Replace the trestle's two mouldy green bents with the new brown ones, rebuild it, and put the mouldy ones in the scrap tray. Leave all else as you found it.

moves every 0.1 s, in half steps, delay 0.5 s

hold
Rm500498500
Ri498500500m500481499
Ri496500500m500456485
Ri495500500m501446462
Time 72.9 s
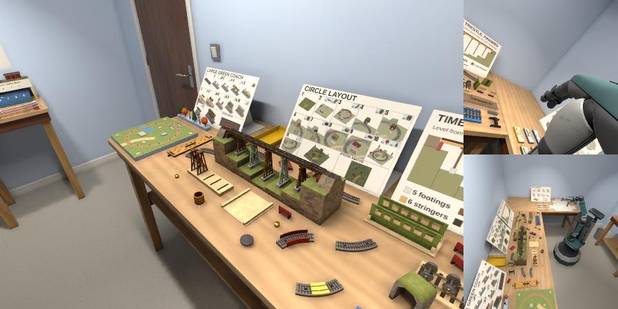C531 R491554238547588507588452503096t515488623i521606624m504606625e404604226

Rm502460457
Ri498500500m502483470
hold
Rm500499494
Rm500500495
R500496500
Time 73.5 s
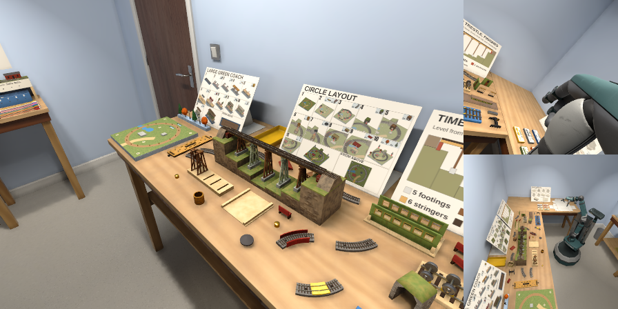C531 R491554238547588507588452503073t515488623i516604624m505548591e404604226

R500488500e500488500
R500476500e498474500
R500462500e498462500
R500452500e508456501
R502446500e516454502
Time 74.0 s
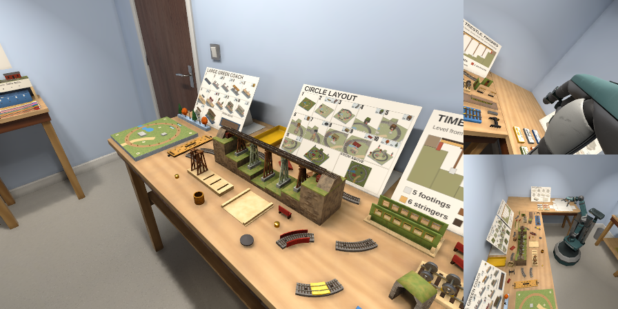C531 R491554238547588507588452503072t515488623i516605624m506544575e404603226

R502452500e510456501
R500458500e500458500
R498458500e498458500
R500456500e500458500
R502458500e500458500
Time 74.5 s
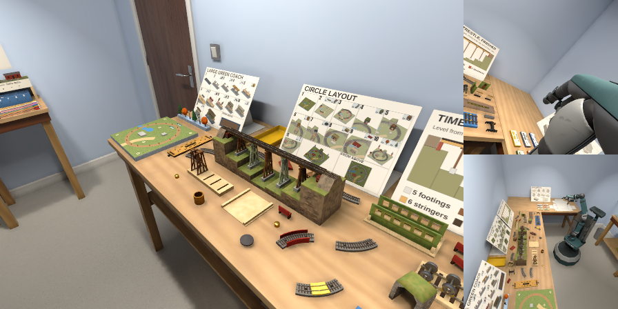C531 R491544238547588507588452503072t515488623i516605624m506544574e406594226

R500458500e500458500
R500458500e500458500
R500458500e500458500
R500460500e498458500
R500460500e498458500
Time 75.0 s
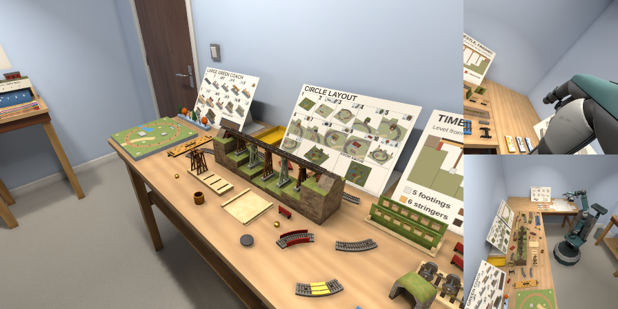C531 R491531237547588507588452503072t515488623i516605624m506544574e407583226

R500460500e496458501
R500458500e498458500
R500460500e494458499
R500470500e480460499
R500482500e482474498
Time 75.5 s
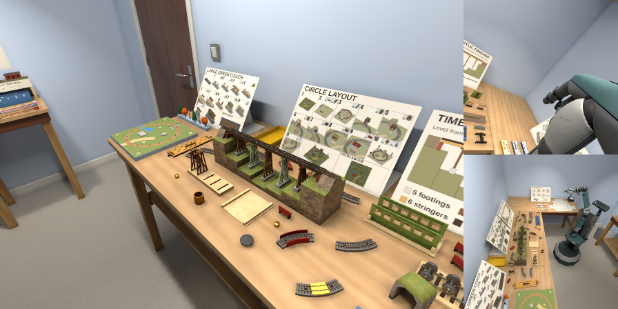C531 R491521237547588507588452503072t515488623i516605624m506544574e407572226

hold
hold
hold
hold
hold
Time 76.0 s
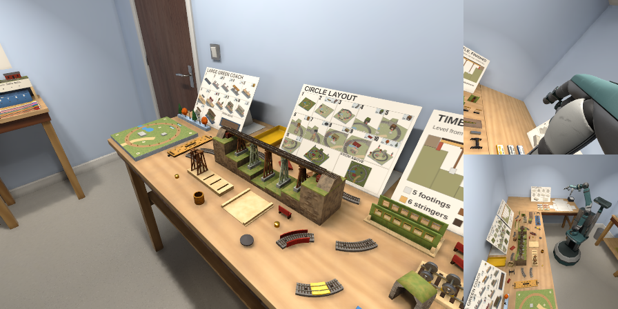C531 R491513237547588507588452503072t515488623i516606624m506544574e404562226

B502500501
B509500504
B521500509
B533500515
B543501520
B551501525
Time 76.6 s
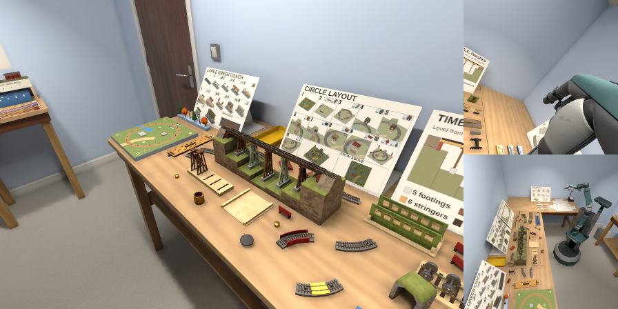C531 R491513238547588507588452503072t515488623i516606624m506544574e404562226

R500500502 B559502527
B564502529
B568502530
B568502530
B568502531
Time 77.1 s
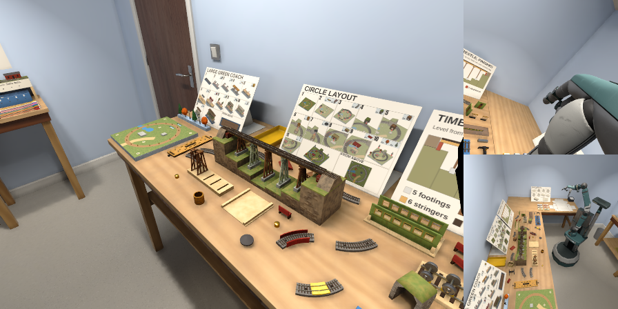C531 R494513256547588510587452508072t515488623i516606624m506544574e409562243

B564502529
B559502526
B552501523
B543501518
B533501515
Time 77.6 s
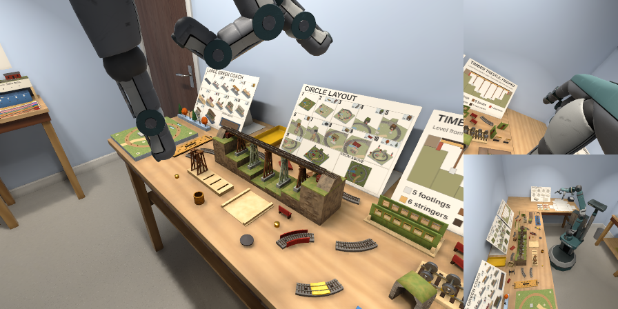C531 R498513298546588515586452518072t515488623i516606624m506544574e414562275

B521500510
B509500504
B503500506
B503500516
R500500502 B505500529
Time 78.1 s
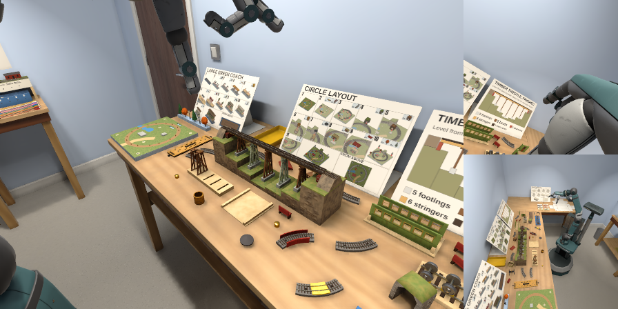C531 R498513331544588518584452525072t515488623i516606624m506544574e416562299

B508501540
B510501551
B512501559
B514501566
R498500500 B515501573
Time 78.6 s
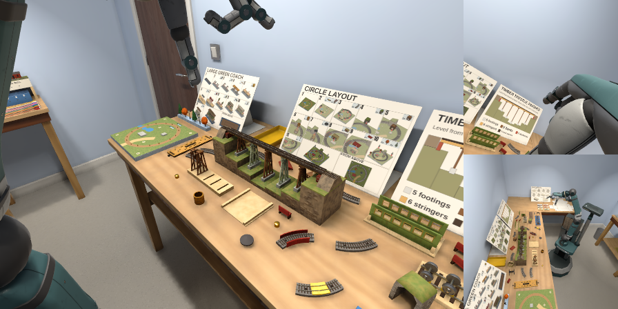C531 R496513338543588520583452528072t515488623i516606624m506544574e416562302

B516501578
B516502580
B517502580
B516502578
B515501574
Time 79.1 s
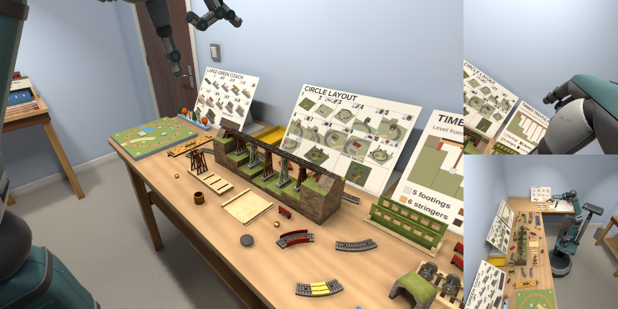C531 R486513356538588529576452545072t515488623i516606624m506544574e414562305

B514501570
B513501563
R500500502 B512501555
B509501545
B507501534
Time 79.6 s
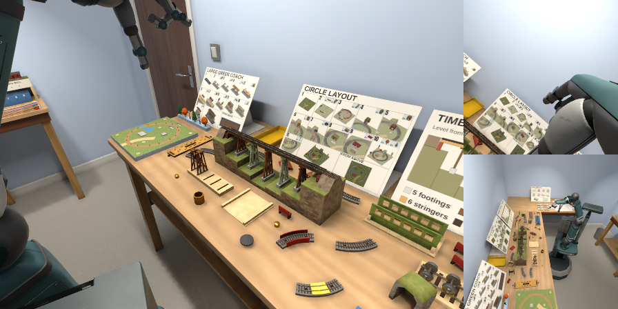C531 R464513378528588539559452565072t515488623i516606624m506544574e410562308

B504501522
R500500500 B502501510
R502500500
hold
hold
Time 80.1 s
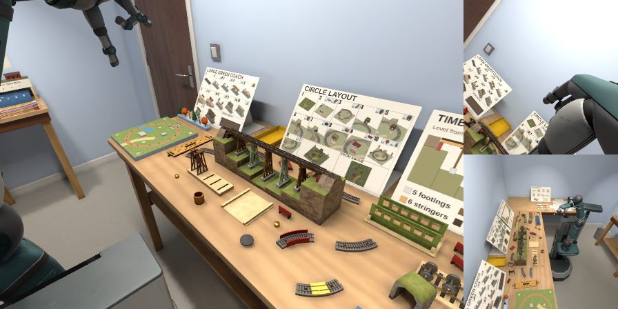C531 R446513389520588544545452575072t515488623i516606624m506544574e408562310

R511512507496502502500t500504501i500496501 B500500500
R526528515493506505500t500512501i500489501
R544546527489510507500t500512501i500487501
R557560535485514510500t500511499i500487495
R568570540485514510500t500510493i500487487
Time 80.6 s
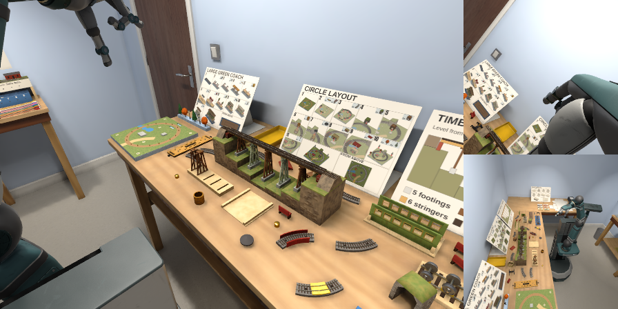C531 R443513390519588544543452576072t515488623i516606624m506544574e407562310

R572574541485514510500t500512486i500488483
R572574539487512510500t500511484i500492488
R574576541489512509500t500505491
R576576539489512507500t499502497i500499500
R575574537491510507500t500508498i501494498m500500498
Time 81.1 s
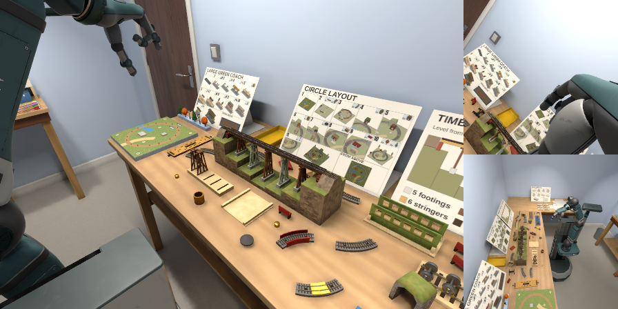C531 R455526397516593533553464576044t515505623i516584620m506544574e408561313

R574572539493510507500t500503499i500497499m500500499
R574574539493508505500t501507498i501493498m500500498
R574574539493508505500t501498499i500503501m500500501
R574574539495508505500
R574576539495508505500i499505501
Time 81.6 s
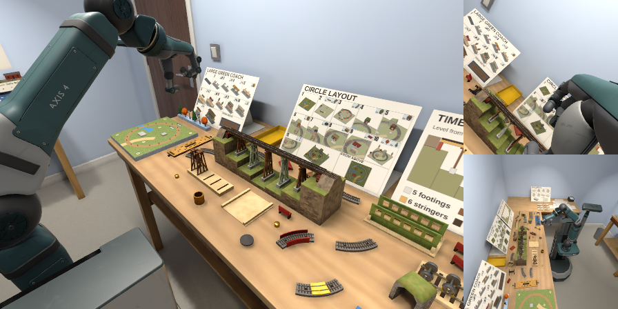C531 R473546408511597521564477574028t515516608i516575608m506544574e411560320

R571576537495508507500
R571576537495506507500
R571576537495506505500
R569578537495506507500
R567578538495506507500
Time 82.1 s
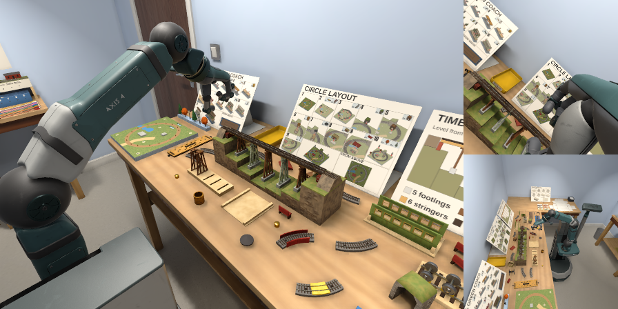C531 R492565418507599515570485570027t516518607i516576608m506544574e419560329

R565574536495506507500
R560568531495504507500
R546554524495504507500
R530538516497502504500
R515518506
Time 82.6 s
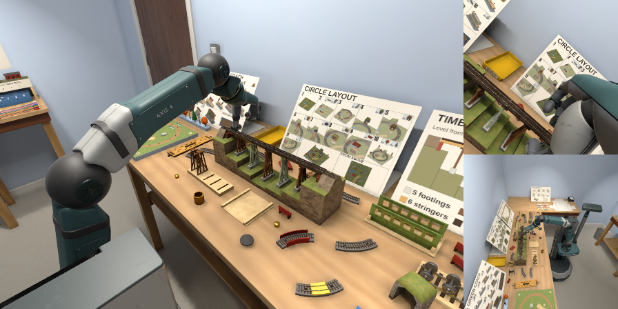C531 R511588430500600508575495566028t516517607i516576608m506544574e431563342

hold
hold
hold
hold
R500500500
